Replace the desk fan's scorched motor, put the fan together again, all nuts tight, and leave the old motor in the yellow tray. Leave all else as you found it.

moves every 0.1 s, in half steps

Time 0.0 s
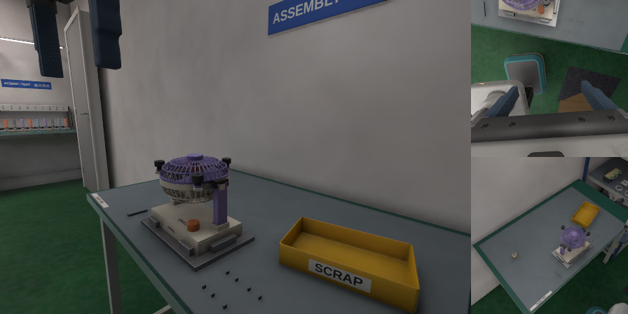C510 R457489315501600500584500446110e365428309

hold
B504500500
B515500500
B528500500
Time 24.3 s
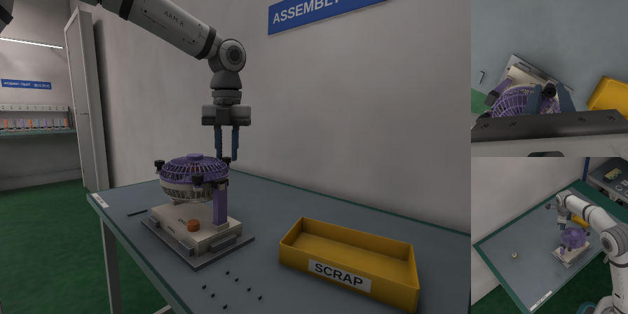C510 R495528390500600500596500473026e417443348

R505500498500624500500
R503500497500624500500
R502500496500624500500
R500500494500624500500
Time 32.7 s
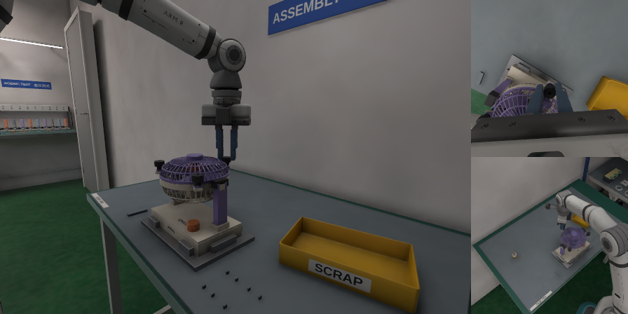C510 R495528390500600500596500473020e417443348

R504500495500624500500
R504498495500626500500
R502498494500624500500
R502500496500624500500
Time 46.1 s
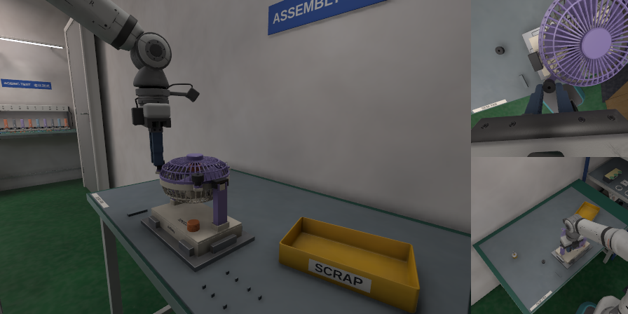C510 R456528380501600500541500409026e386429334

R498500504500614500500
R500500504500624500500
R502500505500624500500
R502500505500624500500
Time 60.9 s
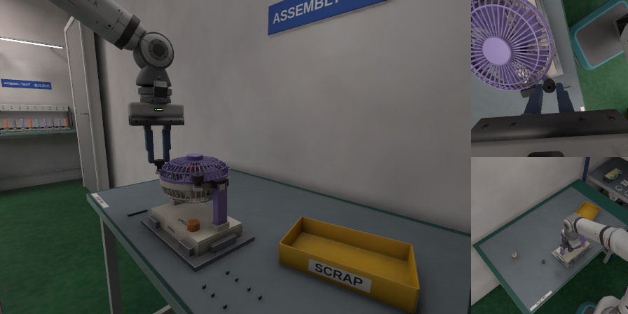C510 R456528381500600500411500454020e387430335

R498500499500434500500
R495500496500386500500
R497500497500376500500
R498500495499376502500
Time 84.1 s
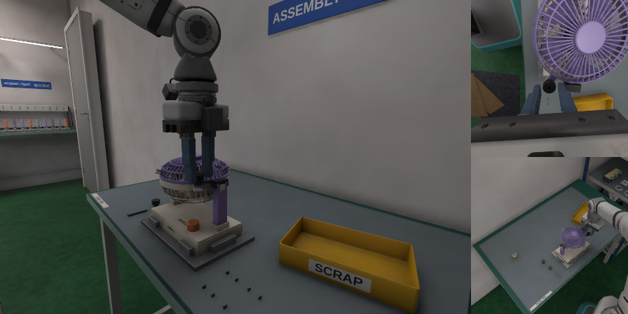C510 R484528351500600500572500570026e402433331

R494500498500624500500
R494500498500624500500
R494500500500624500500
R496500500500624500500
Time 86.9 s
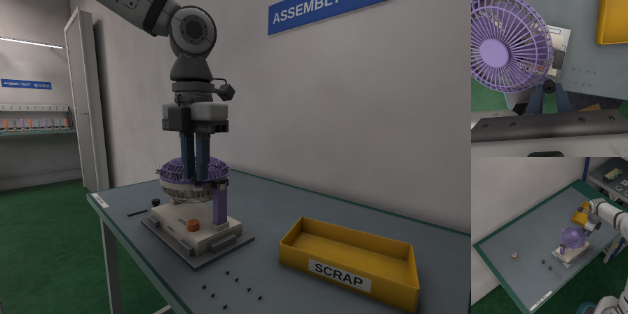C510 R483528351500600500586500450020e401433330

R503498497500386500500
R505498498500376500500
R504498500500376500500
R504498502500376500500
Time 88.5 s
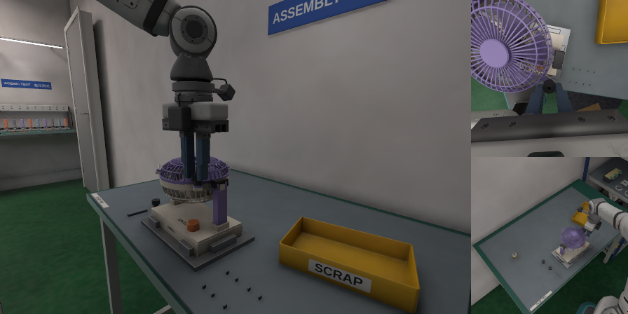C510 R483528351500600500586500450020e400433330

R505498498500386500500
R504498500502376501500
R504500500501376503500
R504500502500376500500
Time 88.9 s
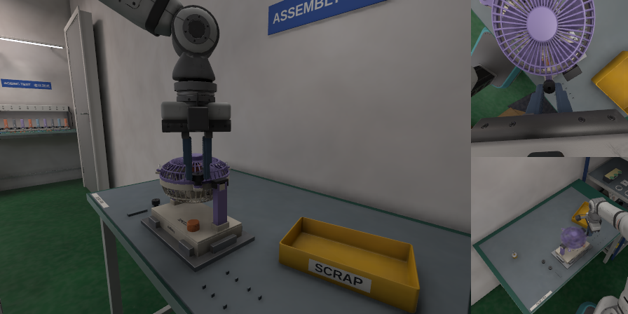C510 R484528351500600500595500532019e401433331

R504500502500374500500
R504500502499390502510
R502498501500476500507
R499500497500566500500
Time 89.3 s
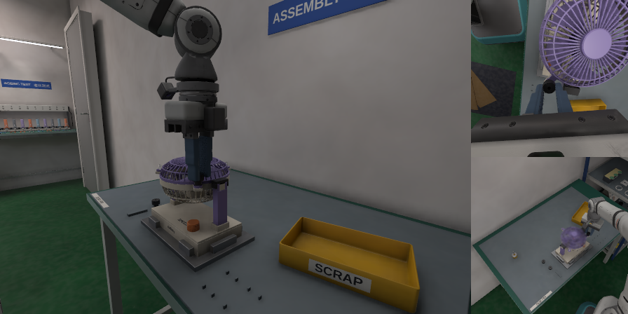C510 R484528351500600500558500581025e402433331

R495500496500614500500
R494500498498624499500
R494498500498624499500
R496500500500624500500
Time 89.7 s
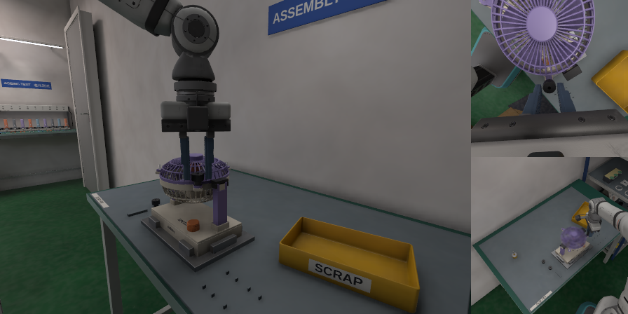C510 R483528350500600500600500510026e401433330

R496500500500624500500
R496500500500608500484
R497498501500526500500
R503500499500434500500
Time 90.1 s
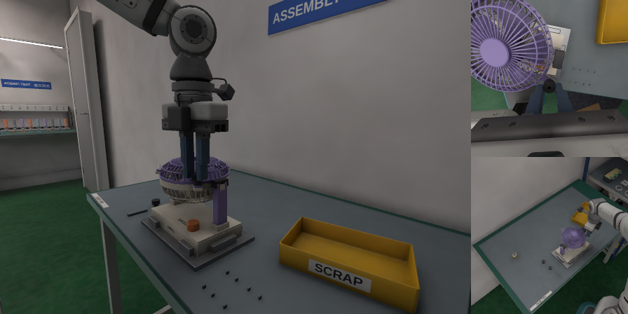C510 R482528350500600500586500450020e400432330

R504500500500386500500
R506500500500376500500
R506500502499376502500
R506500502499376502500
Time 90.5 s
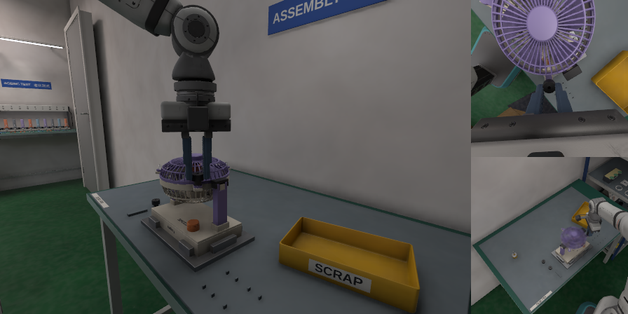C510 R484528350500600500595500532019e401433331

R503500503501376503500
R503500503502392501510
R500500500500474500507
R498500499500566500500
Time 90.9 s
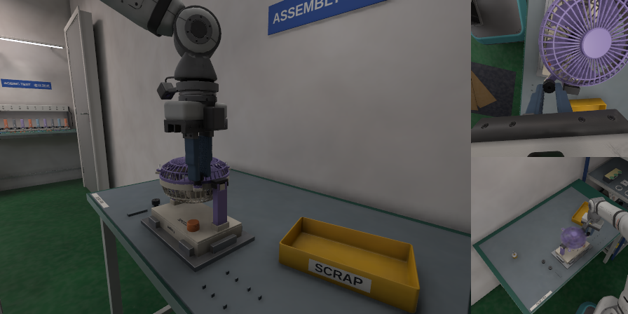C510 R484528351500600500558500581020e402433331

R496500498500614500500
R494498498500624500500
R494498498500624500500
R494500498500624500500
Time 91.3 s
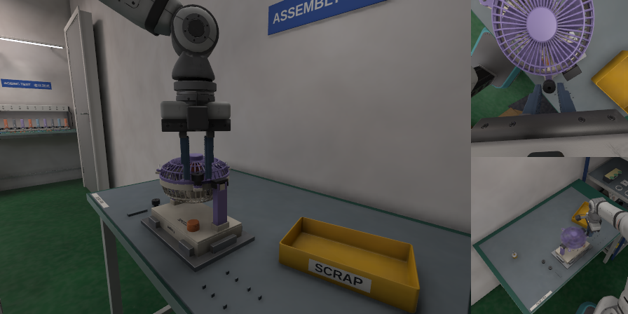C510 R483528350500600500600500510026e401433330

R496500500500624500500
R495500502500608500484
R499500502500526500500
R503500499499434502500
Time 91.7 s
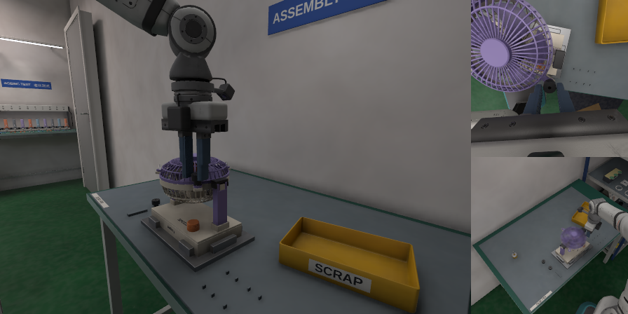C510 R482528351500600500586500450021e400432330

R505498498499386502500
R504498500500376500500
R506500500502376501500
R506500502502374501500
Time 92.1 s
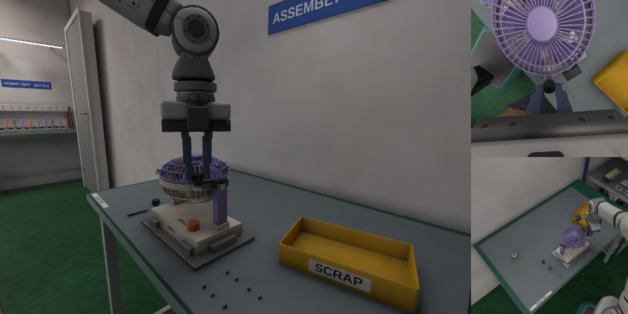C510 R483528350500600500595500532019e401433331

R506498502500374500500
R503498503500392500510
R502500501500476500506
R499500497500566500500
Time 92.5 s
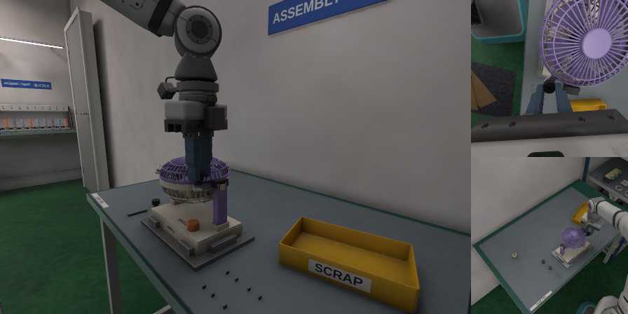C510 R484528351500600500558500581020e402433331

R497498497500614500500
R494498498500624500500
R494500500498624499500
R494500500498624499500
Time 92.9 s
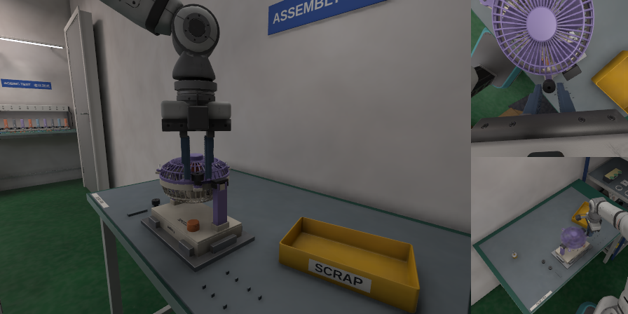C510 R483528350500600500600500510025e401433330

R496500500500624500500
R496500500500608500485
R500500500500526500500
R503500499500434500500
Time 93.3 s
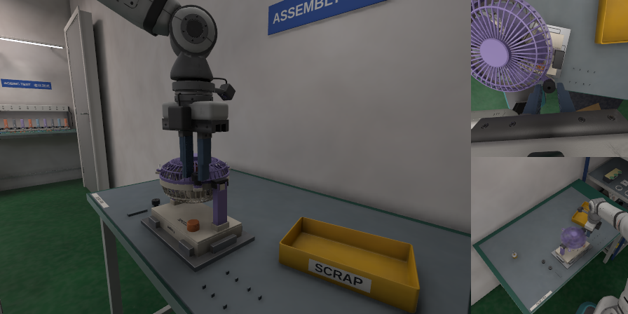C510 R483528351500600500587500450024e400433330

R504500500500386500500
R504500500500376500500
R504500500500376500500
R506500502499376502500
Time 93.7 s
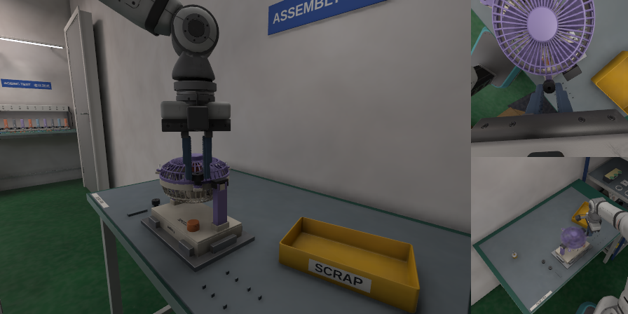C510 R483528351500600500595500532020e401433330

R506500502499376502500
R503500503502384501500
R502500501500424500500
R502500501
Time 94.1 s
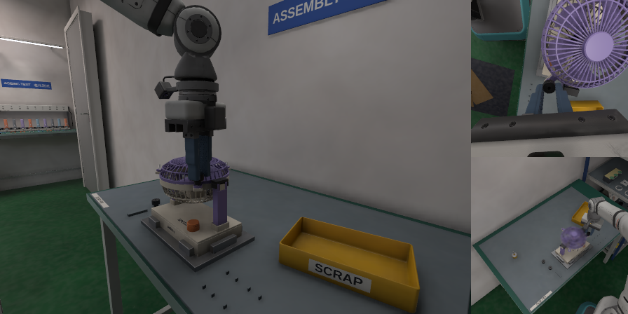C510 R484528351500600500546500589020e402433331

hold
R500500500500500500500
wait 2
R499500497500550500510
R497500497500600500506
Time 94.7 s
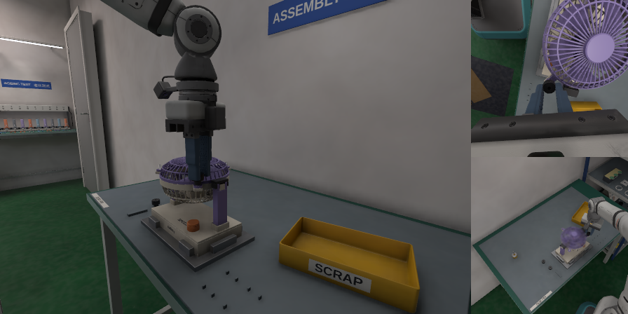C510 R484528351500600500555500583020e402433331

R497500497500622500500
R496500498500624500500
R494500498498624499500
R494500500498624499500
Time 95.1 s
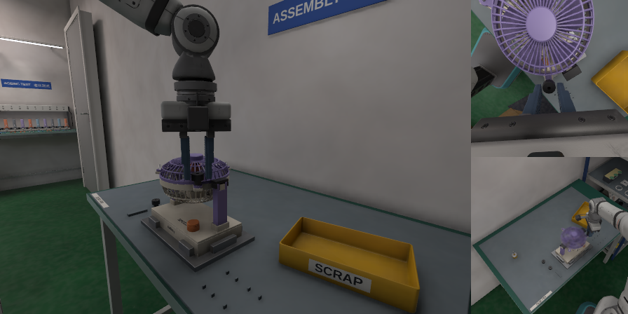C510 R483528350500600500600500510026e401433330

R495498502500624500500
R497498501500608500484
R500500500500526500500
R503500499500434500500
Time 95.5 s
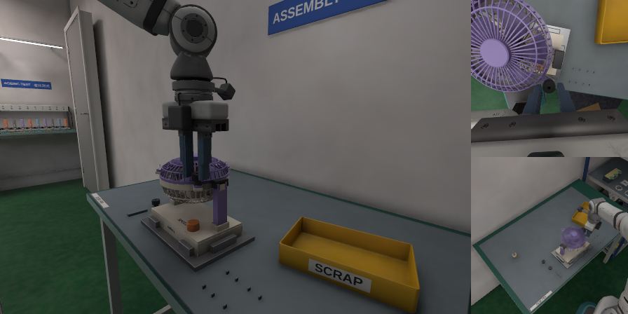C510 R483528351500600500587500450024e400432330

R503500499502386501500
R504500500501376503500
R504500500499376502500
R504500502500376500500
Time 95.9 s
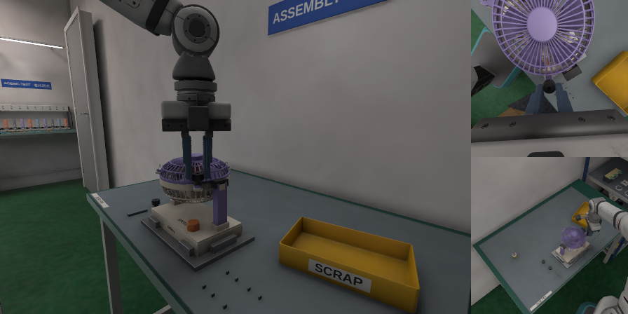C510 R483528351500600500595500532021e401433331

R504500502500376500500
R504500502499392502510
R502500501499474502505
R499500497500566500500
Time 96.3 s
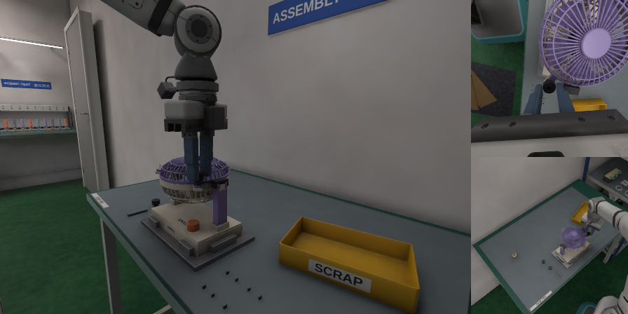C510 R484528351500600500558500581029e402433331

R497500497500614500500
R494498498500624500500
R494500498498624499500
R494500500498624499500
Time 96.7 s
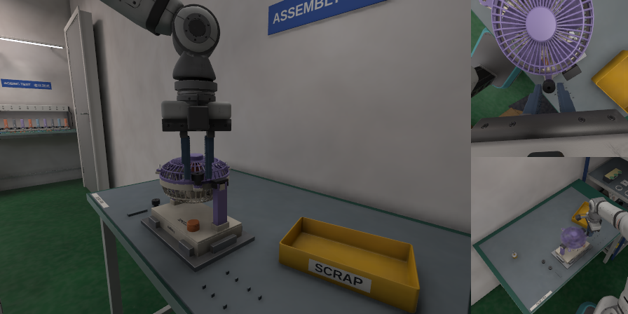C510 R483528350500600500600500510026e401433330

R495500502500624500500
R497500503500608500484
R498498499500524500500
R501498498500434500500
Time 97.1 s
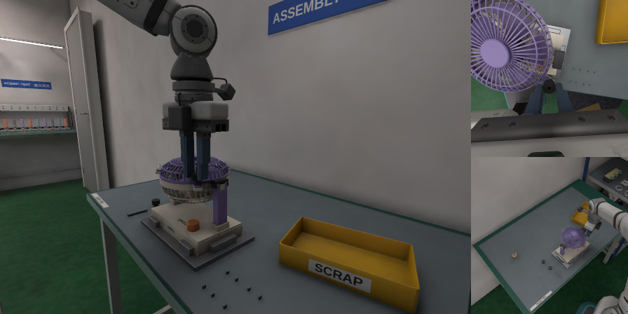C510 R483528351500600500587500450021e400433330

R505498498500386500500
R504498500500376500500
R504498500502376501500
R506498502502376501500
